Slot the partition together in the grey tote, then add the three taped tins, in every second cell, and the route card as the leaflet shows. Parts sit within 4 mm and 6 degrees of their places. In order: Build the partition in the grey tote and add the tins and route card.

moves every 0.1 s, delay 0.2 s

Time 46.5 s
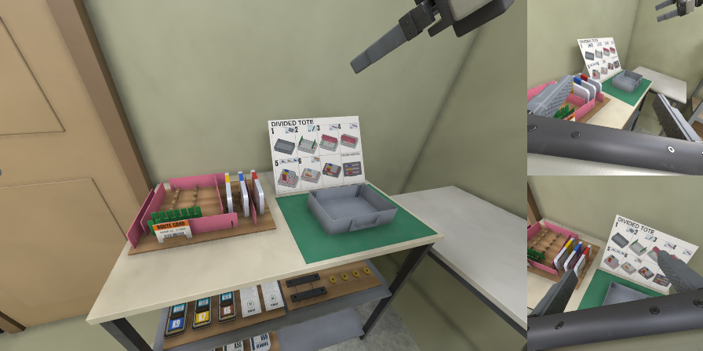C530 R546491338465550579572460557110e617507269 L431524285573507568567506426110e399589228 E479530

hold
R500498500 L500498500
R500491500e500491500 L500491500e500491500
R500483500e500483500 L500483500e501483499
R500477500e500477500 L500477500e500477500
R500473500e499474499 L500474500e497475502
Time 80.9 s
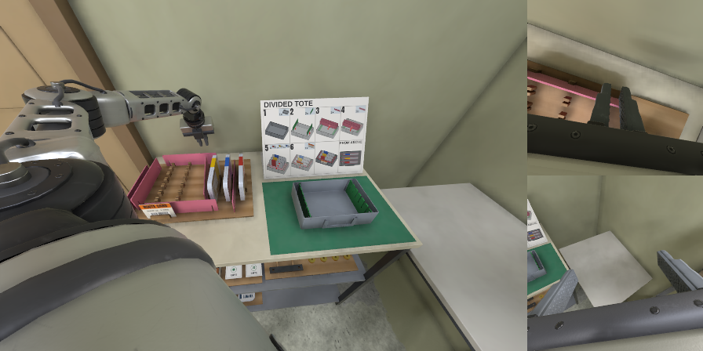C543 R619486239554550568584460462110e591502144 L437602409492594534598500521013e413533326 E542543

hold
L501495496500500500507
L502489490
L505485480
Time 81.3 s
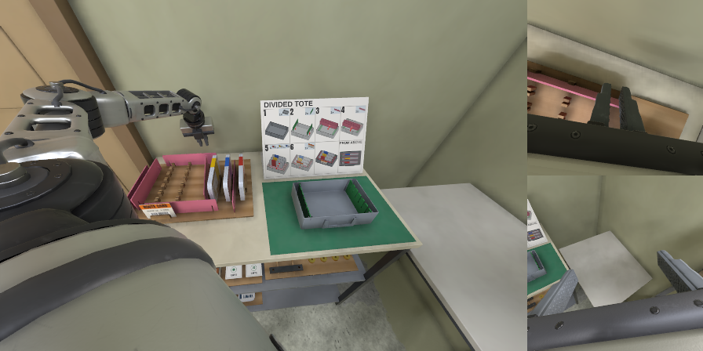C543 R619487239554550567584460462110e591502144 L437602409492593535598500521013e413533325 E542543

L507485470
L508487463
L508491460
L507497465
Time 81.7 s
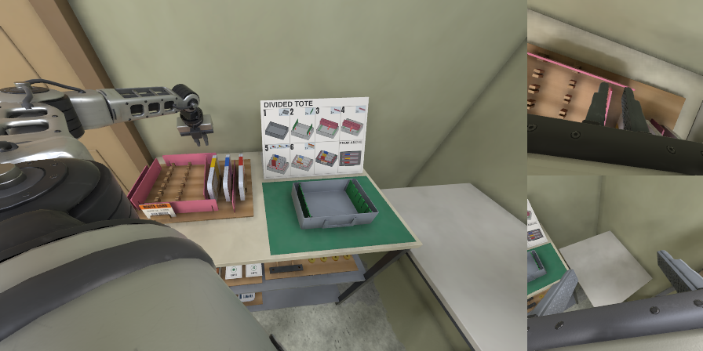C543 R619487239554550567584460462110e591502144 L439596399492593535598500521020e407531320 E542543

L506503474e490501489
L504510485e496502495
L501515494e500501500
L500517498e502500503
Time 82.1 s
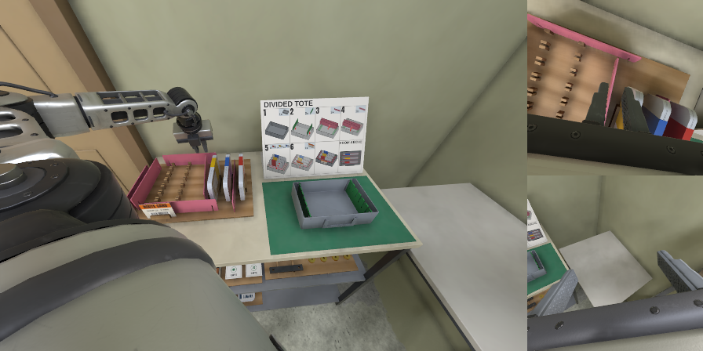C543 R619486239554550567584460462110e591502144 L442594385492593535598500521020e400530312 E542543

L500516499e502501504
L500510500e501501503
Le501500502
hold
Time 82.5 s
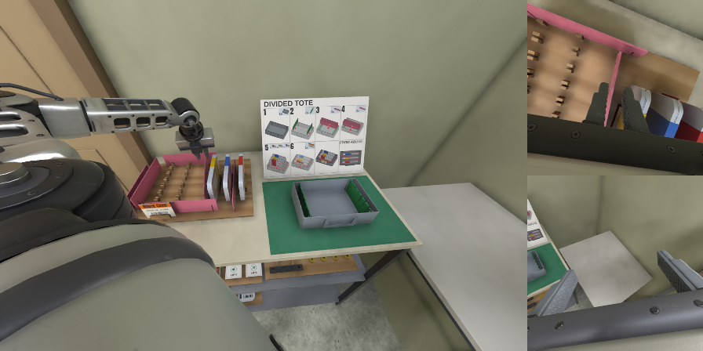C543 R619486239554550568584460462110e591502144 L442601384492593535598500521020e401530313 E542543

hold
L500508499
L500516499
L500520499
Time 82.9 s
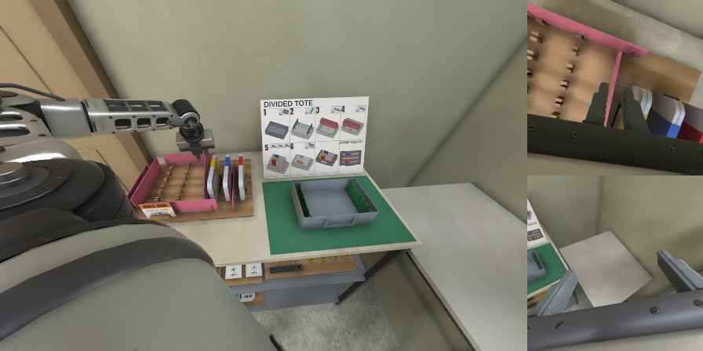C543 R619486239554550567584460462110e591502144 L442602385492593535598500521020e401530313 E542543

L500519499
L500517500
L499514500
L500508500
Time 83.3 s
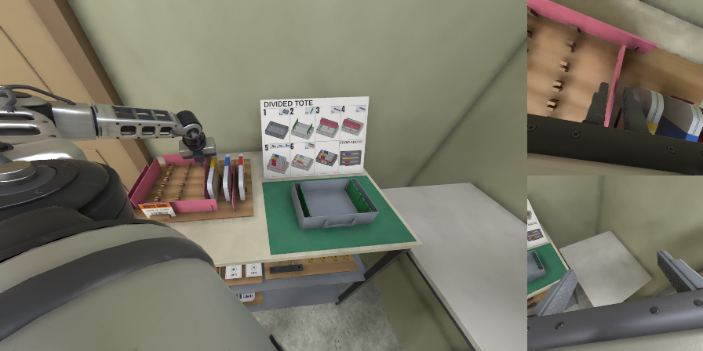C543 R619486239554550568584460462110e591502144 L442610384492593535598500521020e402531315 E542543

hold
hold
L500500500500500500480
hold
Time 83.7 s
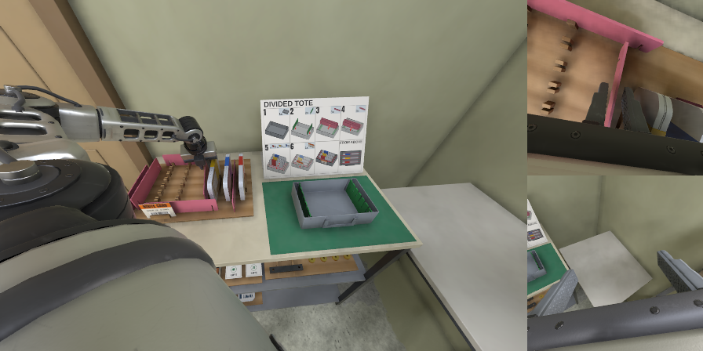C543 R619486239554550568584460462110e591502144 L442613384493593535598500521020e403531316 E542543

hold
hold
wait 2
L500491500
L500481500
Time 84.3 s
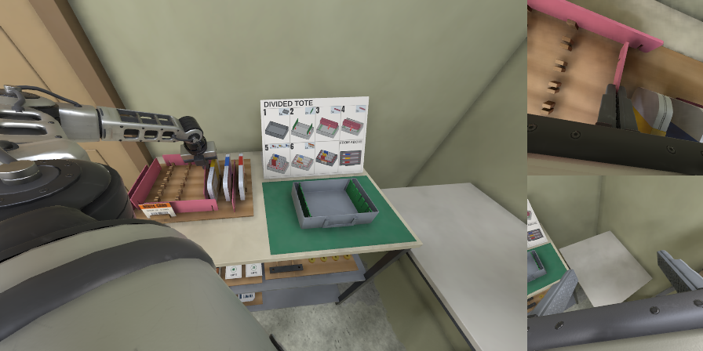C543 R619486239554550568584460462110e591502144 L442613384493593535598500521002e403531316 E542543

L500471500
L500463500
L500454500e493501491
L500449500e495502494
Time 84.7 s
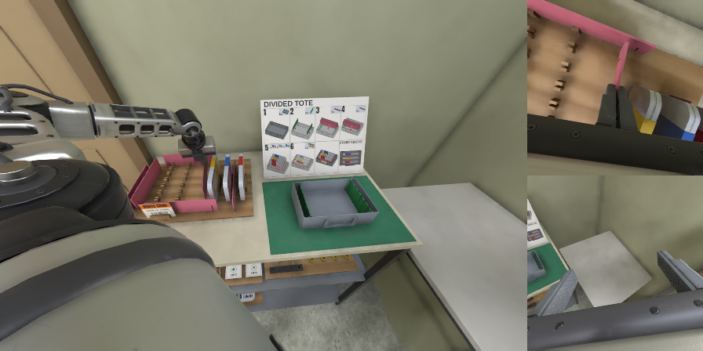C543 R619486239554550568584460462110e591502144 L442606384492593535598500521002e401530314 E542543

L500447500e497501497
L501449500
L505458500499502501500
L511466499499505501500
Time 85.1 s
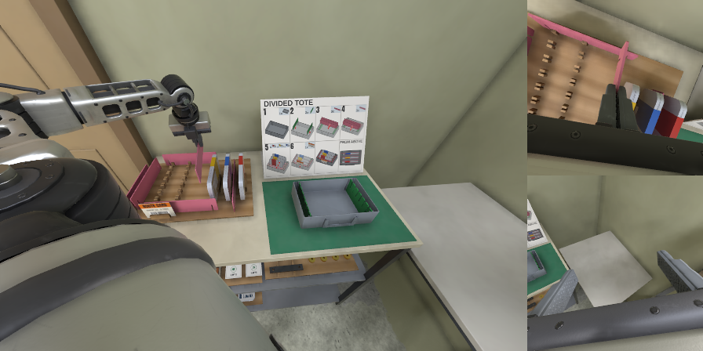C543 R619486239554550567584460462110e591502144 L442584384493593535598500521002e399530310 E542543

L521472497500508500500
L532476494500512500500
L541480492500515500500
L546484491500518500500
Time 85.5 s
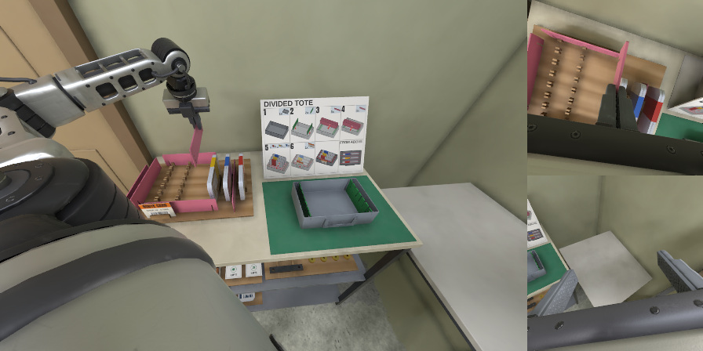C543 R619486239554550567584460462110e591502144 L447568383495594535599500514002e401530313 E542543

L548487491500519500500
L549490491500519499500
L549493491500518499500e521495518
L549495490500518500500e522494517
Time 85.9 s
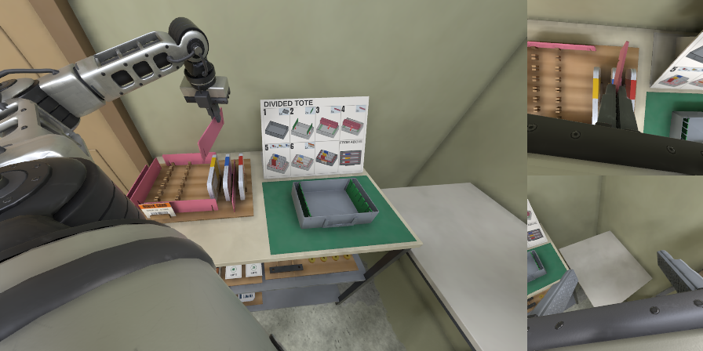C543 R619486239554550567584460462110e591502144 L466561380503594535599501489002e407529321 E542543

L549496490500519500500e523494517
L548497490500519499500
L548499490500519499500
L548501490500519500500
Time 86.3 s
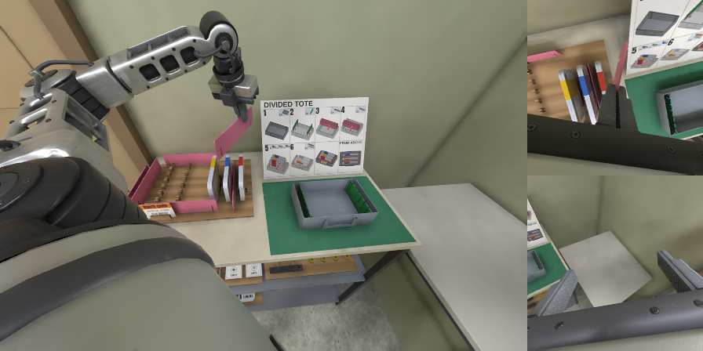C543 R619487239554550567584460462110e591502144 L487559375513593533593501462002e417527329 E542543

L548502489500519500500
L549502489500518499500
L548503489500518499500
L548505490500519500500e535497511
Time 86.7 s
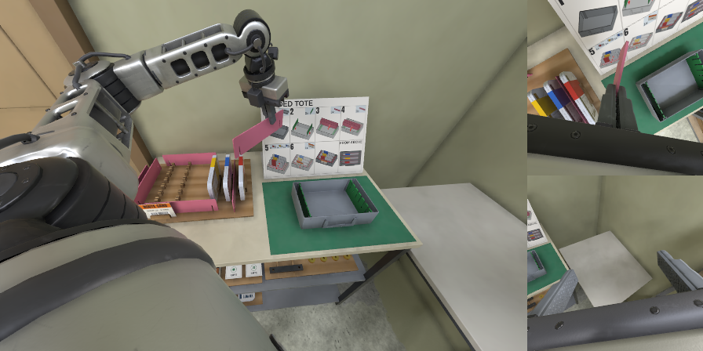C543 R619486239554550567584460462110e591502144 L508559371522594528578500437002e429526336 E542543

L548507490500519500500e535496509
L548508489500519499500e535499507
L547509489500519499500
L547512489500518500500
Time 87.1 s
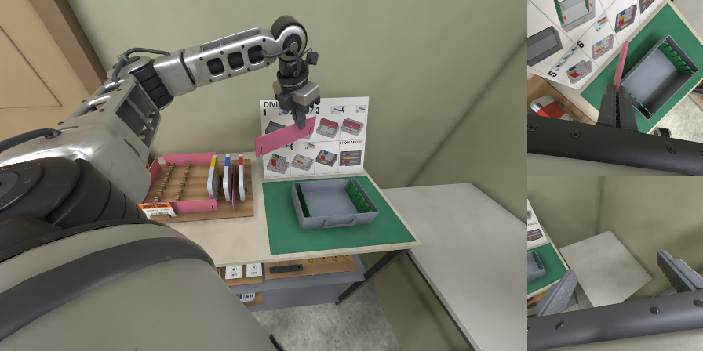C543 R619486239554550567584460462110e591502144 L529561367529594520558500418002e445525341 E542543

L547515489500518500500
L546518489501518499500
L543523490501517499500
L539527491500515499500
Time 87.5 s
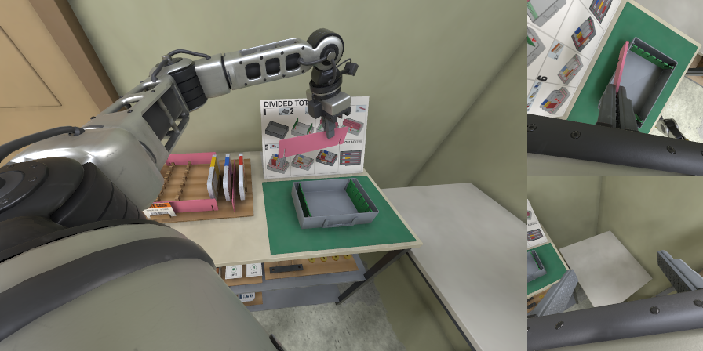C543 R619486239554550567584460462110e591502144 L550565362533594511533500406002e462526342 E542543

L527530493500511500500
L515532496500506500500
L506537499500503499500
L502541500
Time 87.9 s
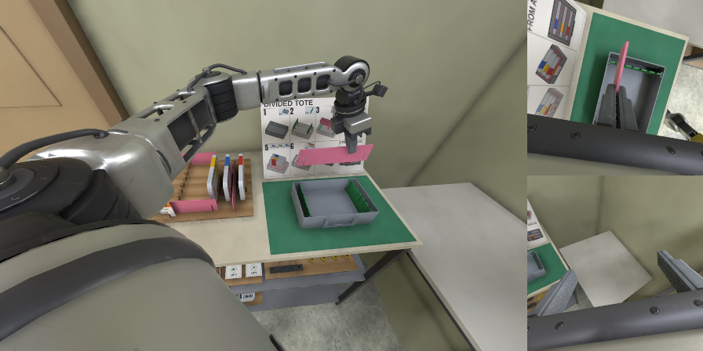C543 R619486239554550567584460462110e590502144 L566577358535594504511500401002e476531341 E542543

L499535500
L499525500
L499512500
L500504500
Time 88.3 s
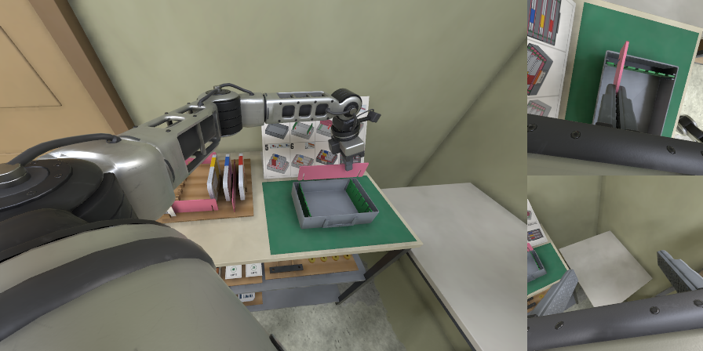C543 R619486239554550567584460462110e591502144 L568593357536593502508499400002e477539340 E542543

hold
hold
L500504500
L500509501
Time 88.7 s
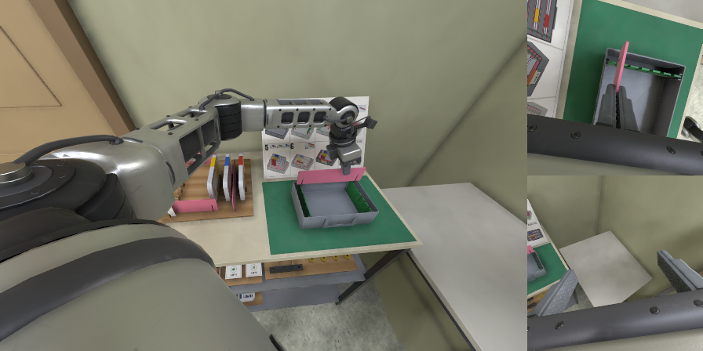C543 R619486239554550568584460462110e591502144 L567596357536593503509500400002e477541340 E542543

L500513501
L500514501
L499515500
L499514500
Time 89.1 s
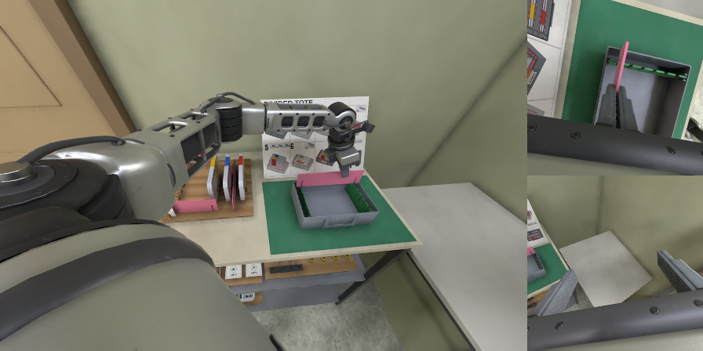C543 R619486239554550568584460462110e591502144 L568600358536593502508499400002e478542340 E542543

L500511500
L500509500
L500508500
L500509500
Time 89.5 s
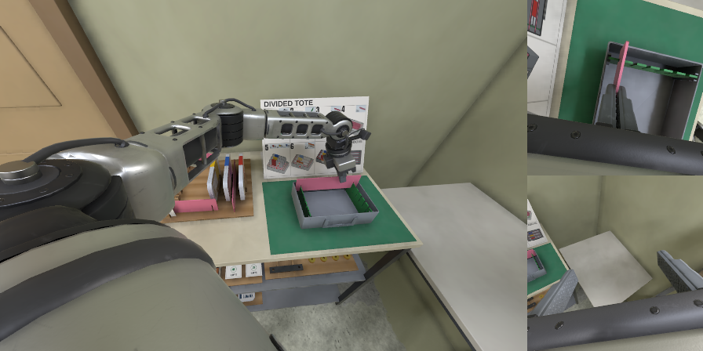C543 R619486239554550568584460462110e591502144 L567605358536593503509499400002e478545339 E542543

L500512499
L500514499
L500513500
L500509501
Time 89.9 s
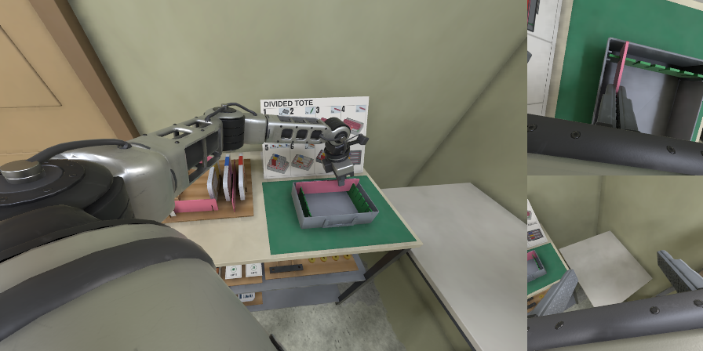C543 R619486239554550568584460462110e591502144 L567610358536593503508499400002e478547338 E542543

L500504500
L500501500
hold
hold
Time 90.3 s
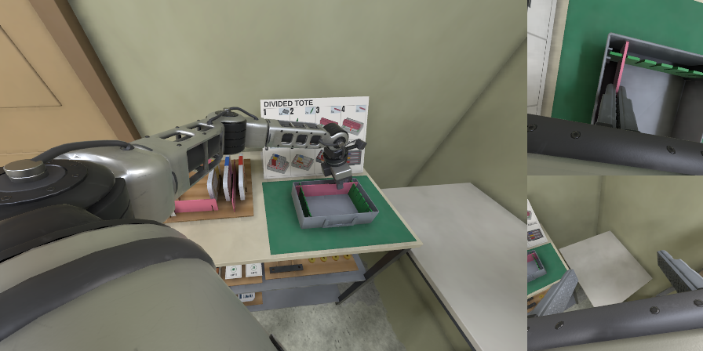C543 R619486239554550568584460462110e591502144 L567613358536593503509499400002e479549338 E542543

L500500500500500500511
hold
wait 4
L500490500
L500480500
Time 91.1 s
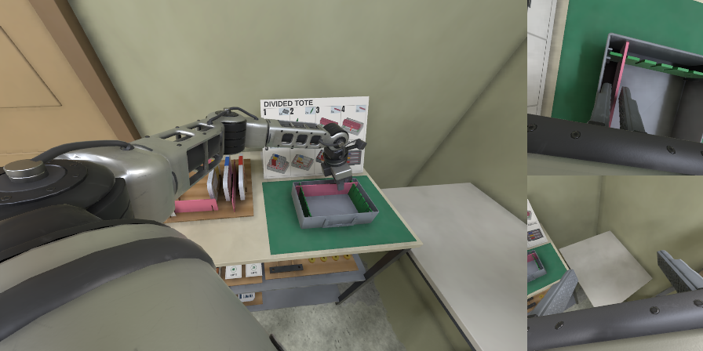C543 R619486239554550568584460462110e591502144 L567613358536593503509499400013e479548338 E542543

L500473500
L498473500
L493477499
L485483497500500501507
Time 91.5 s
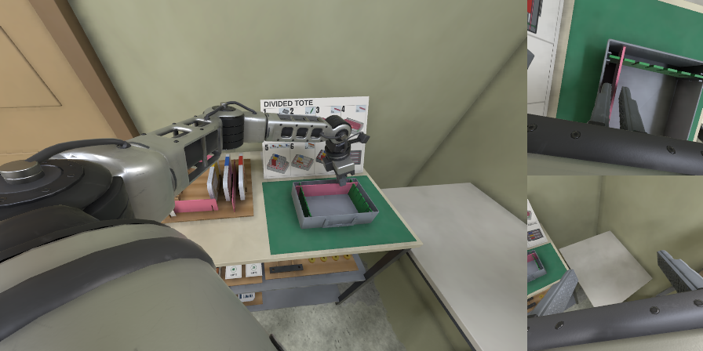C543 R619486239554550568584460462110e591502144 L567606358536593503509500400013e478545339 E542543

L473484496
L462483495
L454485493499500501500
L450487492e452488501
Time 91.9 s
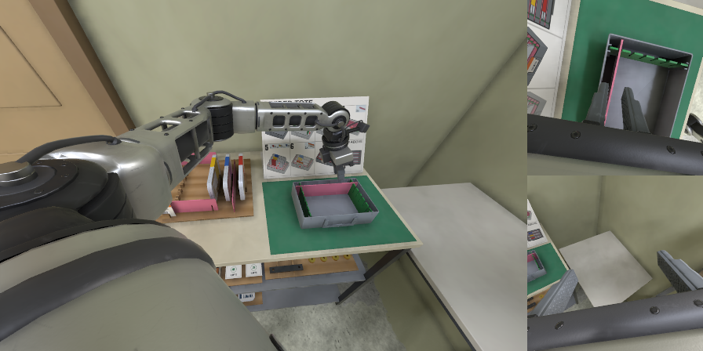C543 R619486239554550568584460462110e591502144 L561597357535594503509500400020e470541341 E542543

L449488492
L448490491500500502500
L447492491
L448492492
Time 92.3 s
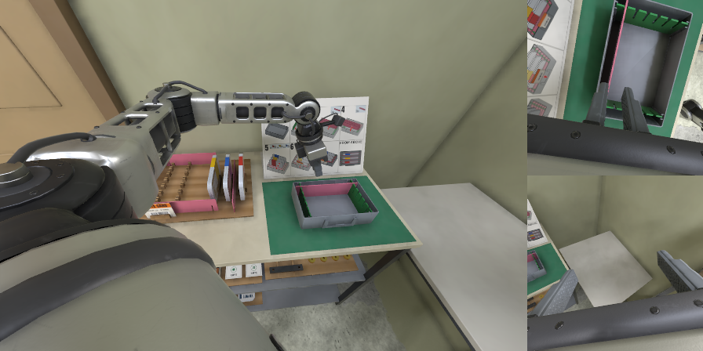C543 R619486239554550568584460462110e591502144 L540592354535594503509500400020e449537341 E542543

L448494492499501502500
R500500500 L447495491
L447496491
L447497492499500501500
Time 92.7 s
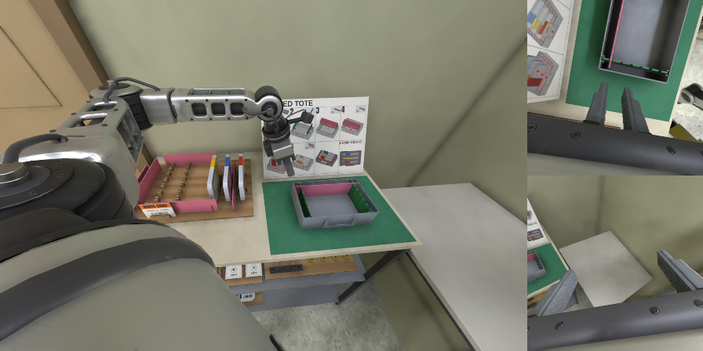C543 R619486239554550568584460462110e591502144 L518588350533594503509500400020e429534335 E542543

L447498492499500502500
L447499492
L447501491500500502500
L448502491
